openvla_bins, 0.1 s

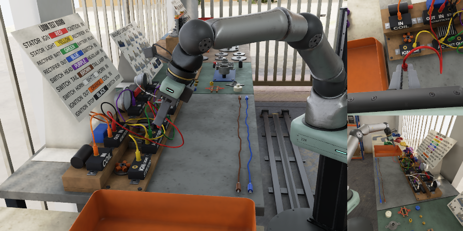R -33 9 872, -37 81 46, 26 -39 89, 10. Base. Camera 527, -5 -92 -39

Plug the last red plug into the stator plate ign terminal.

120 131 133 128 114 129 1 128 128 128
